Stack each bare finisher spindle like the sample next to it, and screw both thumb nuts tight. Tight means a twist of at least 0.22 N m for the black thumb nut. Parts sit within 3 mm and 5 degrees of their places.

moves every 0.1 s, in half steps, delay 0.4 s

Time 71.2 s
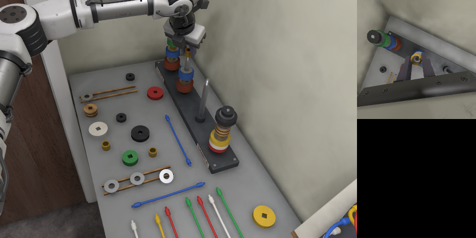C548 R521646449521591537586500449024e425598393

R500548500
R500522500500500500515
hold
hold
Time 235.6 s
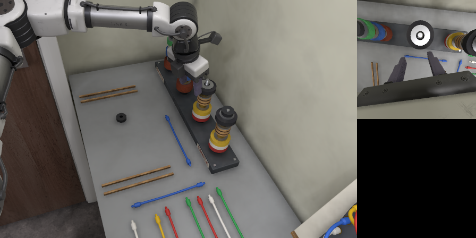C548 R520650412517597515567500426051e420591391

R439532506492464503500e464502493
R438534508492466503500
R439534506492466503500
R439536506492464503500
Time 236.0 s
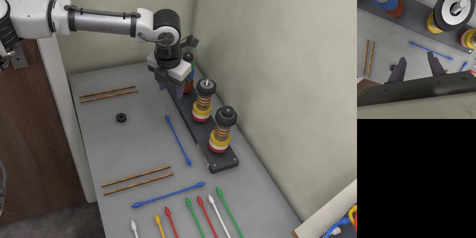C548 R506656412509599514584500446051e411592390

R438534508492464503500
R438534508493466501500e462506488
R439534506493466501500
R439534506491466500500
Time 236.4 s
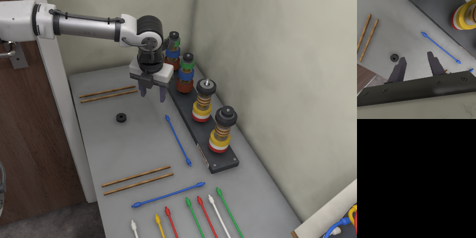C548 R493663414504599510595499470051e403594388

R446534505492468499500
R455532504494472499500
R470528504496478500500
R481526503497484501500
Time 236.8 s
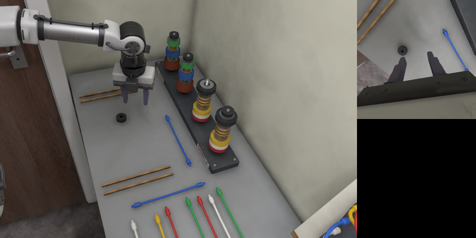C548 R480670415500600506600500495051e394596386

R491516500
R497504501500498500500
hold
R500500500
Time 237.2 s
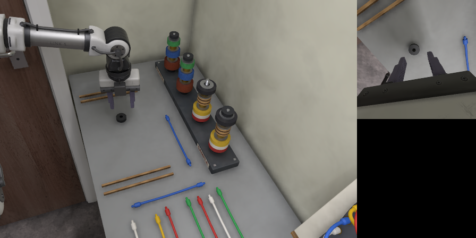C548 R470677416500600501599500516051e387600384

R500504500
R500522500e504502502
R501542498
R500550500
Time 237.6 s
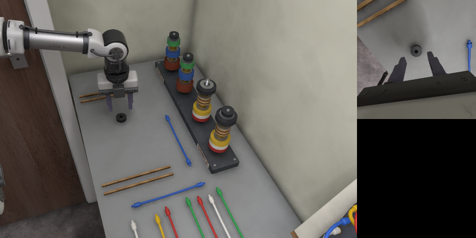C548 R469679416500600500598500520051e387601384

R500546500
R500532500
R501518498
R500510500
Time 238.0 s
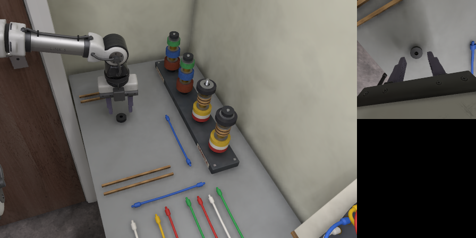C548 R469684416500600500598500520051e387602384

R498508499
hold
hold
R500500500500500500472
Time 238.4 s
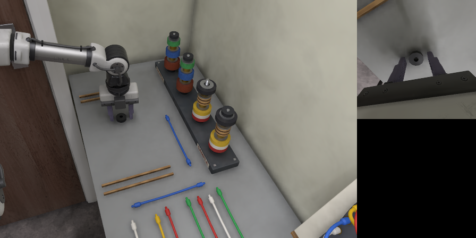C548 R469691416500600500598500520051e388607385

hold
hold
hold
hold
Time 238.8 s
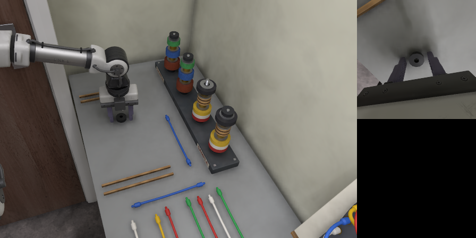C548 R469692416500600500598500519051e388607385

hold
hold
hold
R504472500498494499500
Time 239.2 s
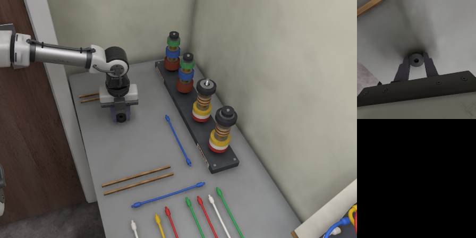C548 R469692416500600500598500519032e388607385

R510444498498488499500e503468499
R521430496500478500500e513456501
R536428492500468500500e526456505
R549430488500464500500
R556432487500464500500
R558436488500462500500
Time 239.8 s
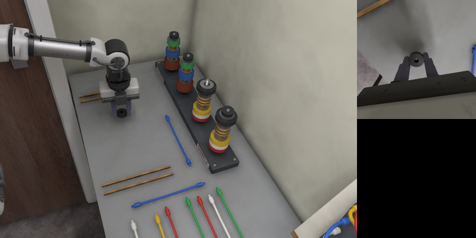C548 R470684416501600500597500526032e388605385

R560438487498462499500e548464510
R560440487498464499500
R558440486500464500500
R558440486500464500500
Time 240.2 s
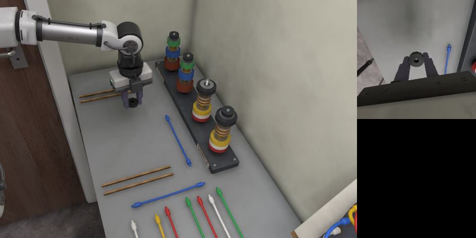C548 R481670413500600500587500550032e394596386

R561438485500464500500
R562440488500464500500e554486506
R563442490500464500500e559492506
R567450496498464499500e564488504
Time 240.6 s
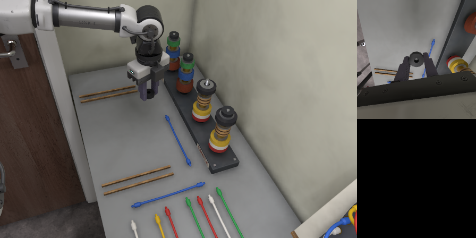C548 R493657410500600500570500572032e405589388

R573456503498464499500
R578468512500464500500
R580484522500464500500
R580494526501464498500
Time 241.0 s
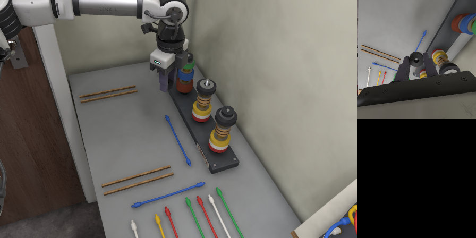C548 R506644408500600500548500588032e416585389

R576502526501466498500e583504490
R565506522502470501500
R556506518502474501500
R543508512501480498500
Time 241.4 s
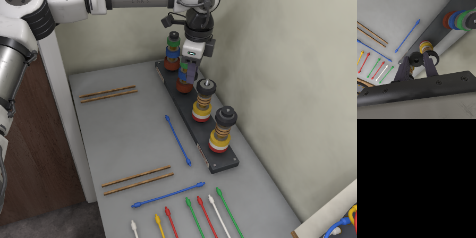C548 R523639411500600499523501597032e433584389

R529508508501486498500
R515504505
hold
hold
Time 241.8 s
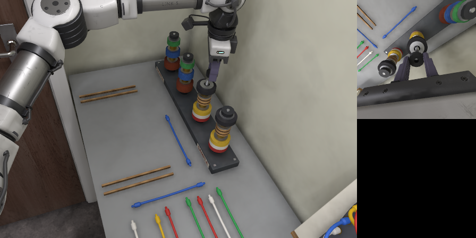C548 R536640415500600499502501600032e450585386

hold
R491500500
R483502499
R477504499
R477506499
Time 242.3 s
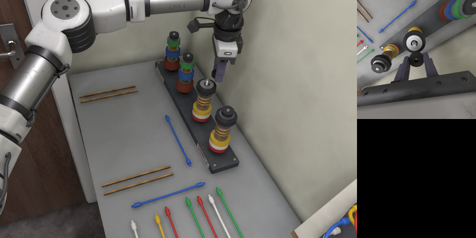C548 R539640416500600500498500600032e454587385

R482506501
R489506500
R494508499
R497510501
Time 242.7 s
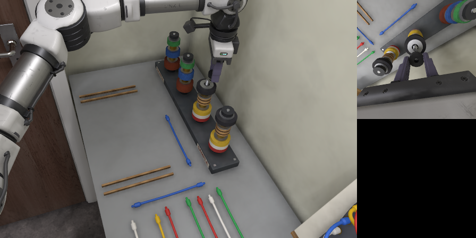C548 R536641416500600500498500600032e451587386

R500510500
R500508500
R500508500
R500510500
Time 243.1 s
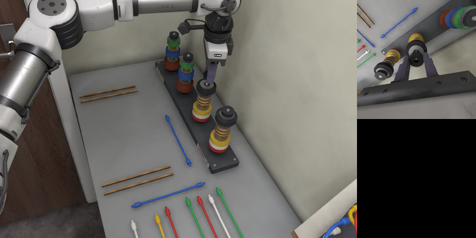C548 R533642416500600500498500600032e447587387

hold
hold
hold
R500506500
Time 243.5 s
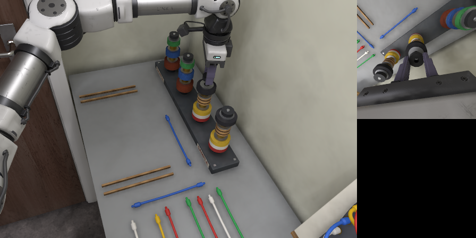C548 R533644416500600500498500600031e447588388

R500512500e500498500
R499512502
R502506501500506500500
R502506501500542500500
R500506500501582498500e496510505
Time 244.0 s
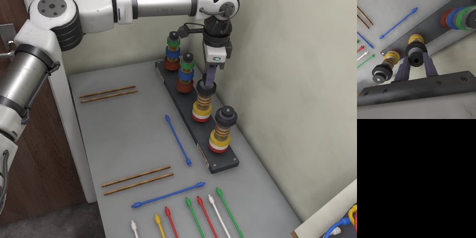C548 R533645416500600500498500600031e447588388

R500506500500602500500
R500506500500606500500
R500506500501608498500e498514506
R500506500503608499500
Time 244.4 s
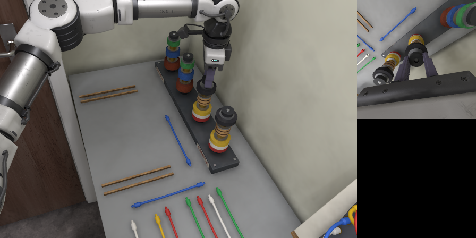C548 R533646416500600500510500600031e447589388

R498506499503608499500e498512506
R498506499503606499500
R497506501503606499500e496512505
R497506501503608499500
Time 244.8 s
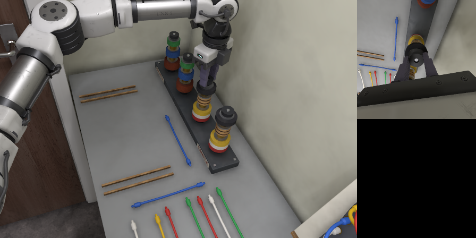C548 R533646416500600499575500566031e447591389

R497506501503608499500e496512505
R497506501501608498500
R497506501500606500500e495510502
R497506501500600500500
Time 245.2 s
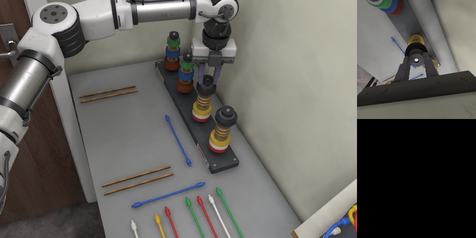C548 R533646416500600499600500495031e447594389

R497506501500564500500
R497506501500526500500
hold
hold
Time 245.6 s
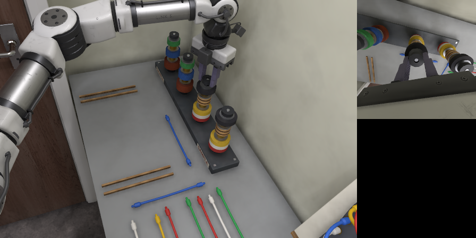C548 R533646416500600500568500426031e447596390

R497506501500500500513
hold
hold
hold
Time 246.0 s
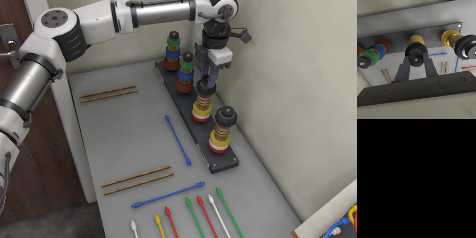C548 R533646416500600500544500410031e447597390

hold
hold
R500500500500492500500
R500500500500454500500e501488498
R500500500500412500500
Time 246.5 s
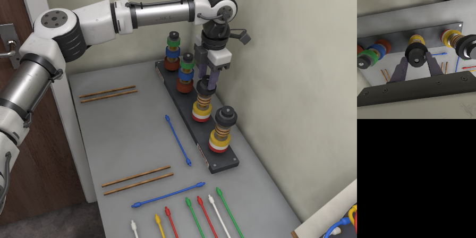C548 R533647416500600500544500410044e447597390

R500498500500392500500e499488497
R502498501500388500500
R502498501498386499500e502484496
R500500500498386499500
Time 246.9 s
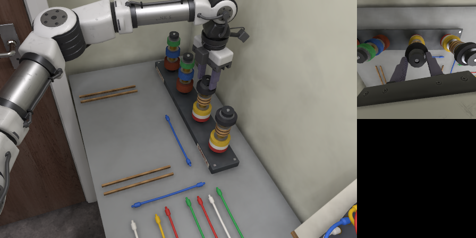C548 R533647416500600500563500422044e446597390

R499500502500388500500
R500500500500388500500e501490498
R501498498498388499500
R501498498498386499500e502484496
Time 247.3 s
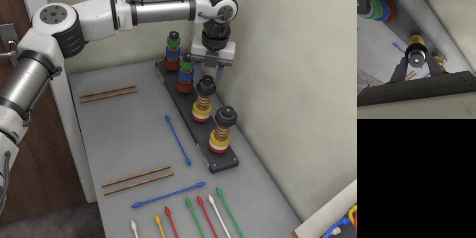C548 R533647416500600500600500493044e447594390

R500500500498386499500
R500500500500388500500e502482494
R499500502499388502500
R500498500497388501500e505482493
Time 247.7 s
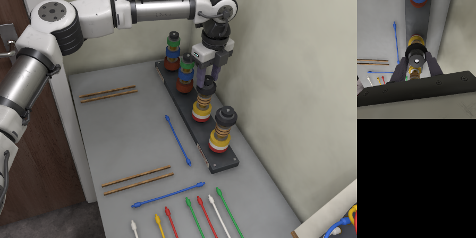C548 R533647416501600500573500569044e446592389

R502498501498386499500
R503498499500386500500e501480492
R501500498500388500500
R500498500498388499500
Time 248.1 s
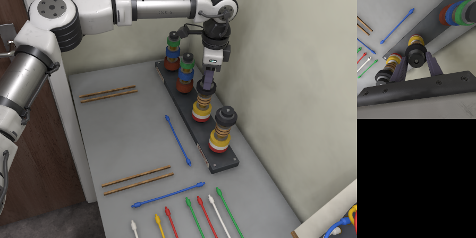C548 R533647416500600500499500600044e447589388

R500500500498388499500
R500500500498386499500
R501500498500386500500
R500498500500388500500e498508504
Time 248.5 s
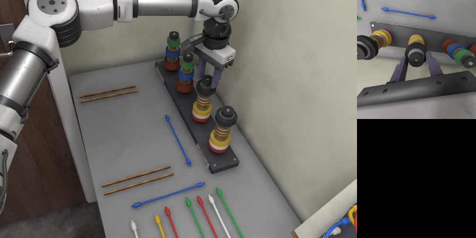C548 R533646416500600500426500567044e447585387

R500498500498388499500
R499500502498386499500
R500500500498386499500
R501500498498388499500
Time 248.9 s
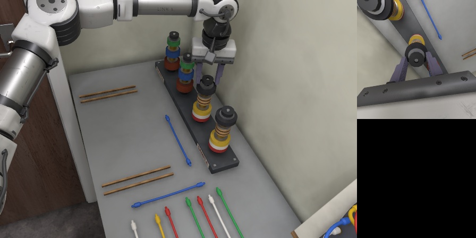C548 R533646416500600500401500490044e447584386

R500500500500388500500
R502498501500394500500
R500498500500432500500
hold
